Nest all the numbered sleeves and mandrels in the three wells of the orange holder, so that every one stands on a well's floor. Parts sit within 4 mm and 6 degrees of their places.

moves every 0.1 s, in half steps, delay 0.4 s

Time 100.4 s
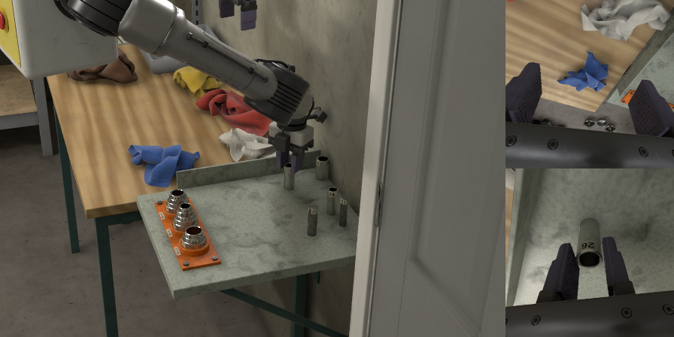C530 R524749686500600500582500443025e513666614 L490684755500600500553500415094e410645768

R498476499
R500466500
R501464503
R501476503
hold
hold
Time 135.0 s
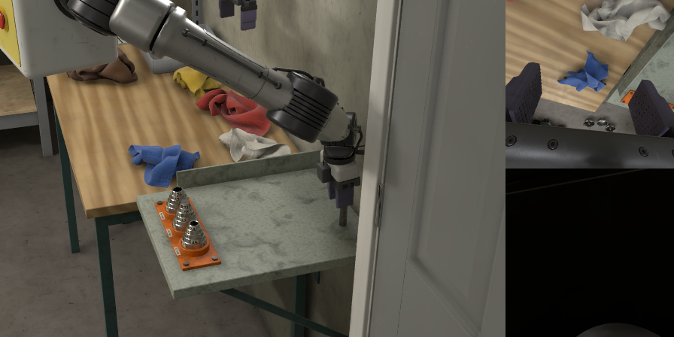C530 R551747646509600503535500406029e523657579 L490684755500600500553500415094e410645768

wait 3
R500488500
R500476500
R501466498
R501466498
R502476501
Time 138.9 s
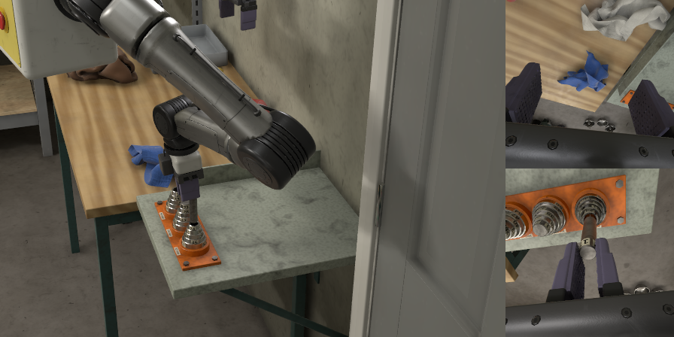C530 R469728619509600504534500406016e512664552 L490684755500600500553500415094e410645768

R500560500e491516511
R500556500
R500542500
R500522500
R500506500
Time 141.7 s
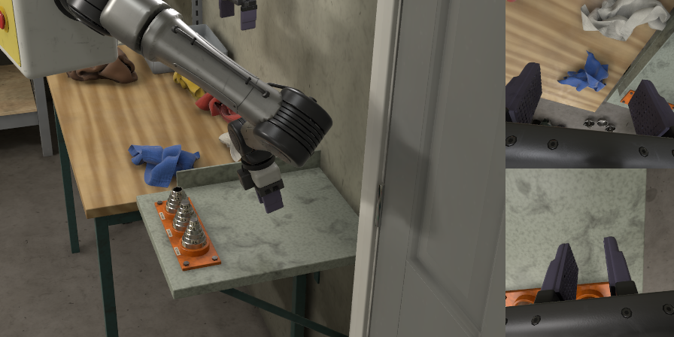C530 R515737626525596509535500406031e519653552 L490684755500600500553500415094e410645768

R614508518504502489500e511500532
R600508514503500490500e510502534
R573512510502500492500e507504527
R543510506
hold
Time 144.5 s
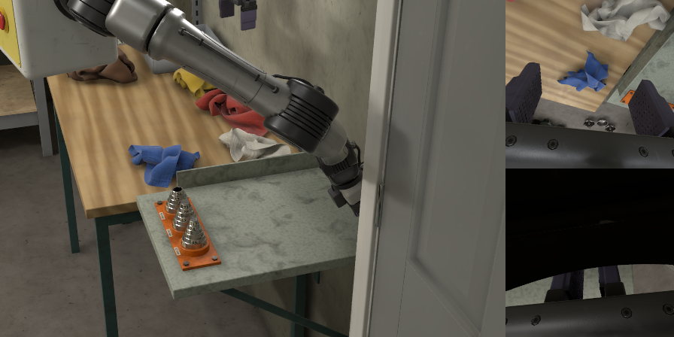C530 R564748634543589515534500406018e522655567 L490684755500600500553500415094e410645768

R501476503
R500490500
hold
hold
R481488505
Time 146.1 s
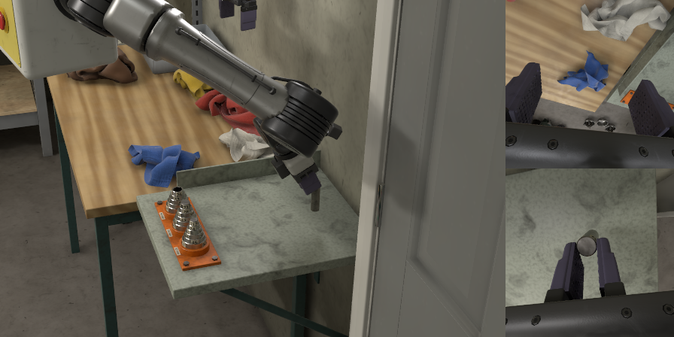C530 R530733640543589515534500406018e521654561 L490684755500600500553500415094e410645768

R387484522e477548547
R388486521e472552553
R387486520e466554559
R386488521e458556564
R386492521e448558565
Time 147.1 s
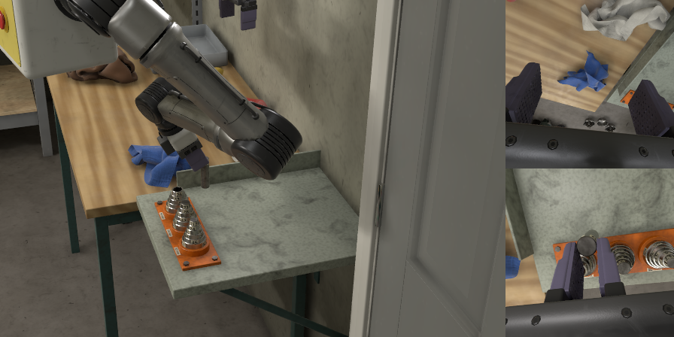C530 R470726650543589516534500406018e507679585 L491683755500600500553500415094e410645768

R500500500
hold
R500500500
R503506499
R503512499
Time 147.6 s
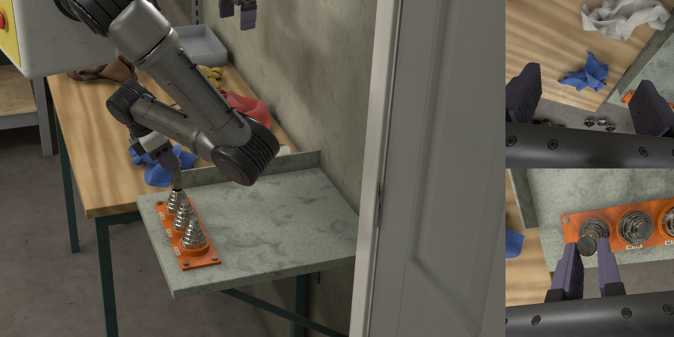C530 R457729653543589515534500406018e499686591 L490684755500600500553500415094e410645768

R503522499
R500534500
R500550500e493506496
R500560500e490508497
R500554500e490508497
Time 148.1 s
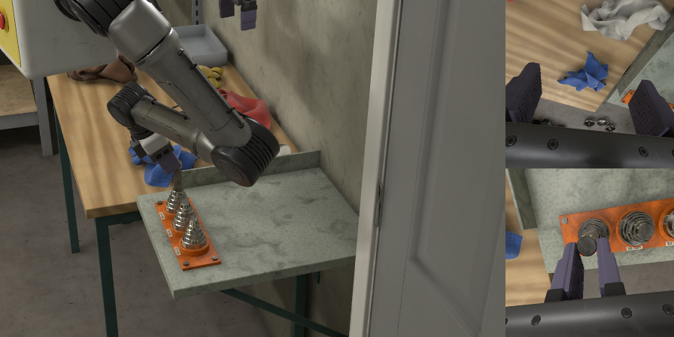C530 R458731653543589515534500406018e498686591 L490684755500600500553500415094e410645768

R500538500
R500518500
hold
hold
R502482501
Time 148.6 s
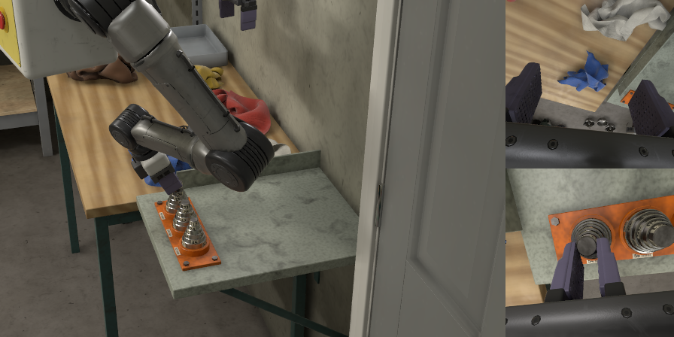C530 R457744652543589515534500406018e496688590 L490684755500600500553500415094e410645768

R502462501
R502446501
R500440500e515488506
R500442500e516488509
R500452500e511492509
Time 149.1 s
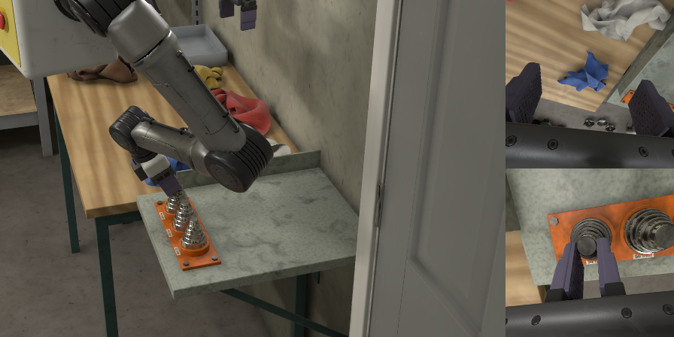C530 R457743653542589516534500406018e496688590 L490684755500600500553500415094e410645768

R500474500
hold
hold
hold
R500498500501500498500
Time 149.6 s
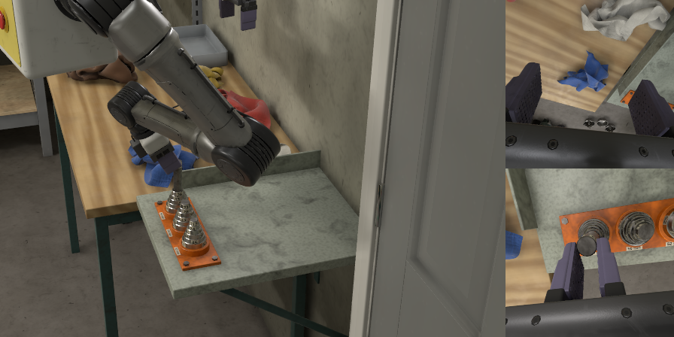C530 R458729652543589516534500406018e499686591 L490684755500600500553500415094e410645768

R498500499502500497500
R497504501502500497500
R498512499
R500526500
R500542500
R500554500e491506495
R500560500e492506498
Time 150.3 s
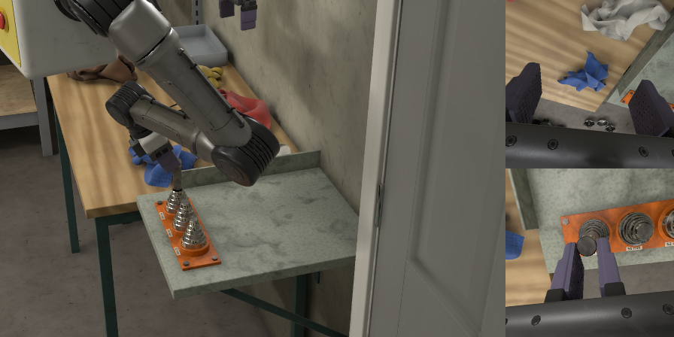C530 R457729652544588516534500406018e499686591 L490684755500600500553500415094e410645768

R500550500
R500536500
R499518502
hold
hold
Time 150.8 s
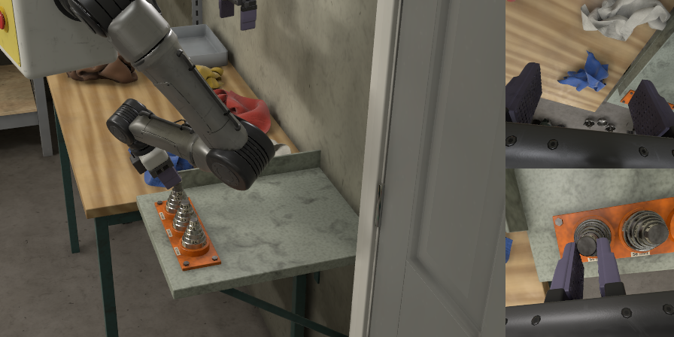C530 R457741653544588516534500406018e496688590 L490684755500600500553500415094e410645768

hold
R500504500500500500510
R500504500500500500509
hold
hold
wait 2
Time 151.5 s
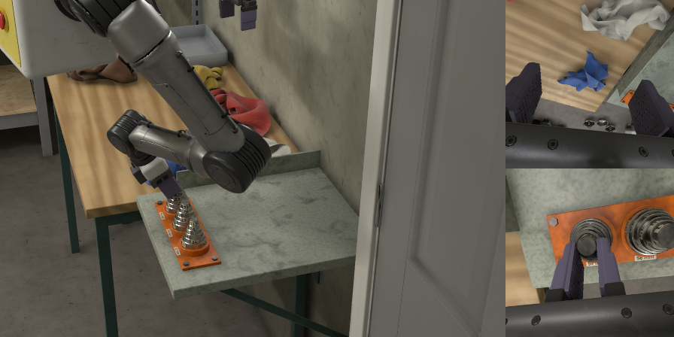C530 R457745652545588517534500406018e495689590 L491684755500600500553500415094e410645768

R500486500
R500462500
R500442500498500508533e521486500
R497432498491500523500e529480498
R493428496488500532500e527480493
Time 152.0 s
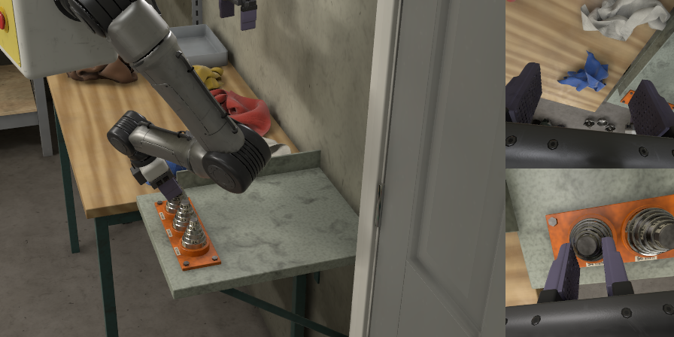C530 R457745652545588516534500406027e495689590 L490684755500600500553500415094e410645768

R487428495488500537500e523482492
R476434490488500537500
R463444488486500536500
R455462486488500532500
R457484487490500524500
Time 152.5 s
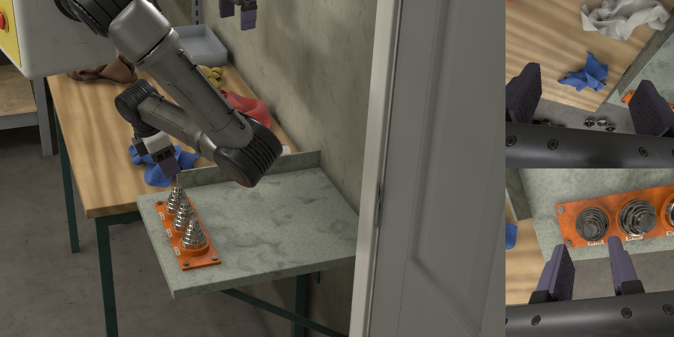C530 R456729652529595511534501406043e500685589 L491684755500600500553500415094e410645768

R470498487494500515500
R487502495
hold
hold
R500500500
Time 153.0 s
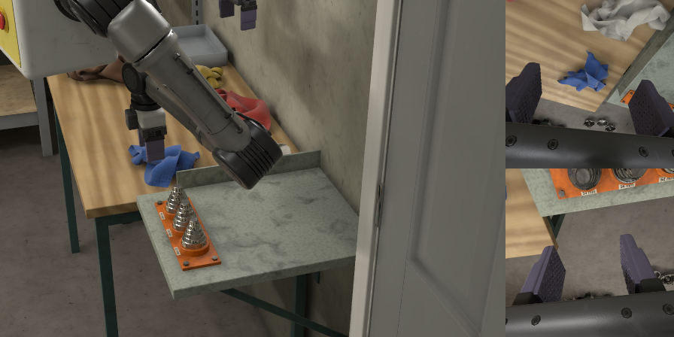C530 R446719648501600501534500406060e500686588 L490684755500600500553500415094e410645768

hold
hold
hold
hold
hold
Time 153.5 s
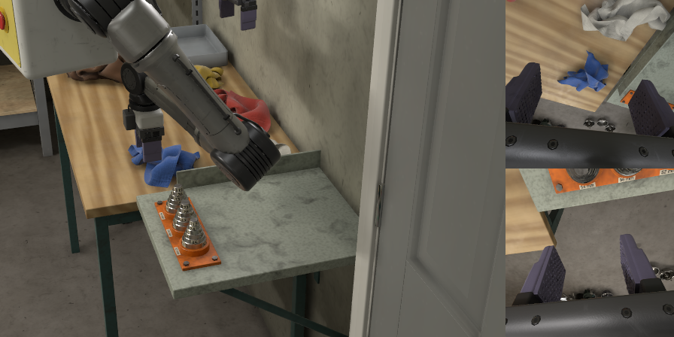C530 R445719648500600500534500406060e499686588 L490684755500600500553500415094e410645768

hold
hold
hold
hold
hold
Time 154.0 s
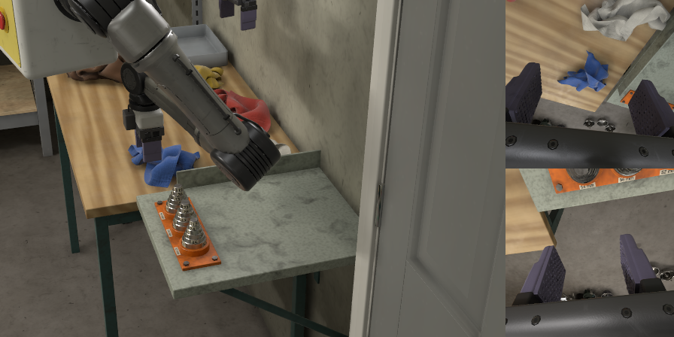C530 R445719648500600500534500406060e499686588 L490684755500600500553500415094e410645768

done
